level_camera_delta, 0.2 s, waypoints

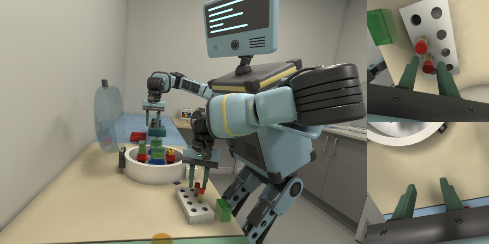R -145 195 990, 0 100 0, -98 0 -17, 41. L 78 297 572, 0 100 0, -98 0 21, 32. Base. Camera 366, 2 17 99, 99 -10 0

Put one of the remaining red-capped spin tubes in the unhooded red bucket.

R500500500 L500500500500500500482 B500500500
